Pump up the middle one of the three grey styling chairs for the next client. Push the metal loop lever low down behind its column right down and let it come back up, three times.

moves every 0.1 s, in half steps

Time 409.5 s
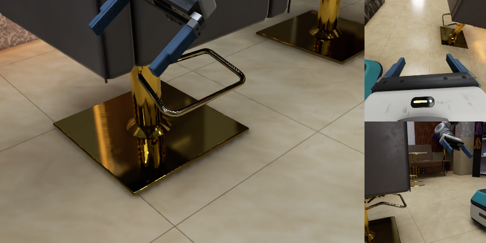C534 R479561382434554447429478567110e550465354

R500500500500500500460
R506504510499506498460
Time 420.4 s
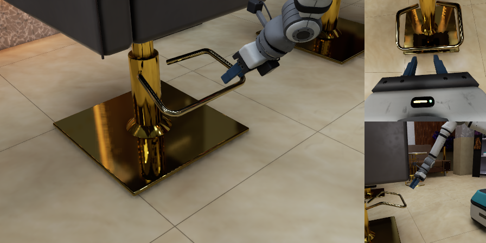C534 R529618472450574546572506569048e565501393

R539440458497500499540
R531450465497498499540
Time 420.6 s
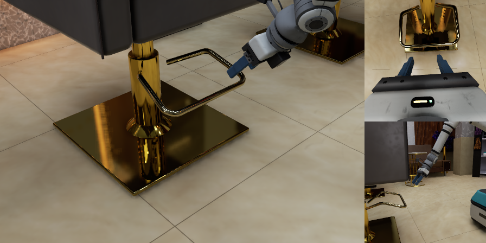C534 R533612468450574545572506569066e567494389

R522462474500498500540
R511480485500500500540
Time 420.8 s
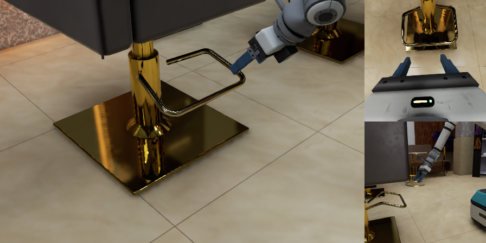C534 R534609466450574545572506569079e569489386

R504494494
hold
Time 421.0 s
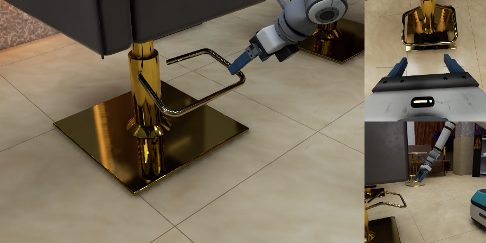C534 R535608465450574545572506569102e569488385

hold
hold
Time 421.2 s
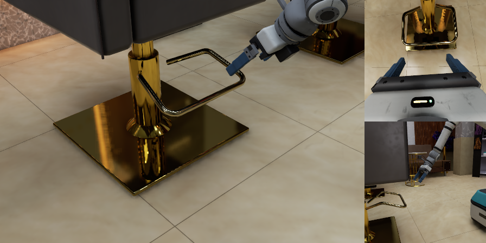C534 R535608465450574545572506569110e569488385

hold
hold
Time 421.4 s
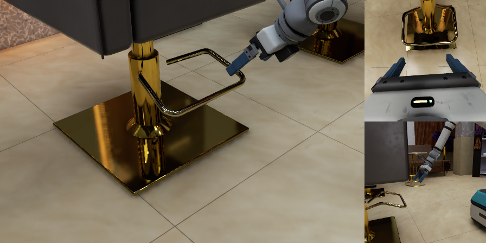C534 R535608465450574545572506569110e569488385

hold
hold
